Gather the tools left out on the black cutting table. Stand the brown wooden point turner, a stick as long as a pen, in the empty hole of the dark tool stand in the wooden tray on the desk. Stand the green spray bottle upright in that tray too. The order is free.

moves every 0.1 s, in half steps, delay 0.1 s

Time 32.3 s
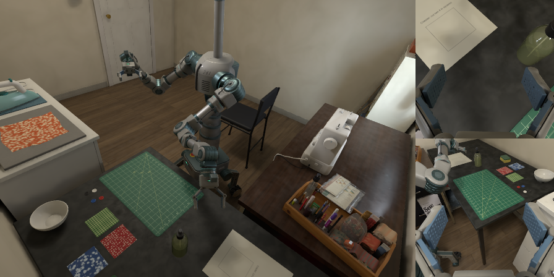C537 R407634553533521408406499466096e431683635 L518688382509566425401501489096e488675495

L410512486497510501500
L428512491497508501500
L445508493499506502500
L465504497499504502500
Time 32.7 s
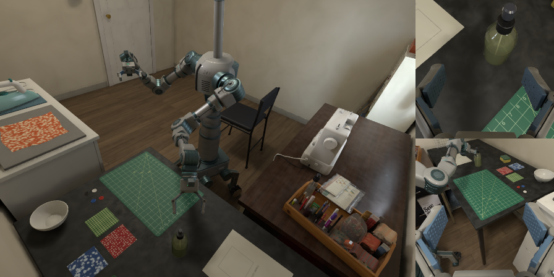C537 R407634553533521408406499466096e431683635 L499691379504564424400501495096e485673497

L487498500
hold
hold
hold
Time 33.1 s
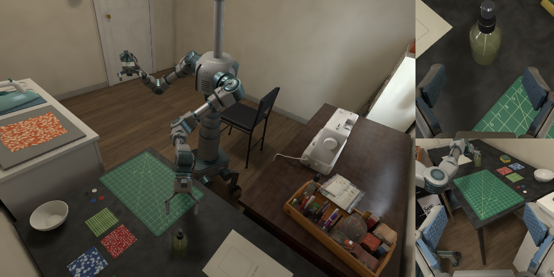C537 R407634553533521408406499466096e431683635 L494692378503564423400500497096e484672498

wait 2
L504500500
L505500498
L504498500
hold
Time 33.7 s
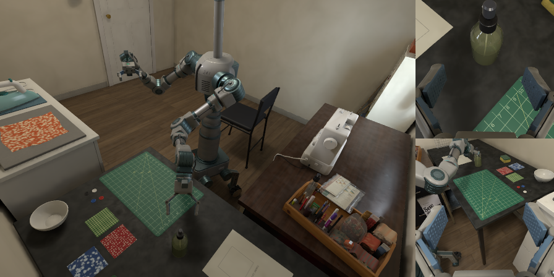C537 R407634553533521408406499466096e431683635 L494692378503564423400500497096e484672498

hold
L502512483500502500500e503494486
L501528464e503482470
L502536446e502470454
L502536437e504464443
